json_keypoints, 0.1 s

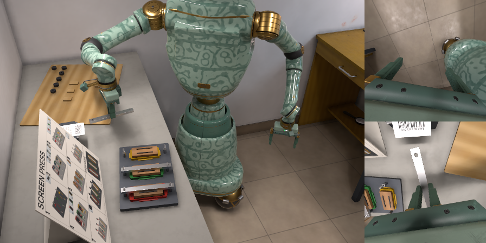R 516 -299 911, 0 -1 -100, -77 -63 1, 17. L 83 406 528, 1 0 -100, 0 -100 0, 110. Base. Camera 1544 232 1744, -77 -18 -61, -23 97 0
{"right": {"points": [516.9, -297.7, 1030.6, 530.8, -286.7, 910.5, 502.1, -310.3, 910.7]}, "left": {"points": [82.4, 406.0, 647.5, 83.1, 341.3, 527.4, 83.4, 471.3, 527.7]}, "base": [0.0, 0.0, 0.000]}

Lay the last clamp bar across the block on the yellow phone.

{"right": {"points": [549.5, -244.1, 1027.1, 562.9, -236.0, 907.2, 536.5, -252.4, 907.1]}, "left": {"points": [82.2, 406.2, 647.4, 83.1, 341.4, 527.3, 83.3, 471.4, 527.5]}}
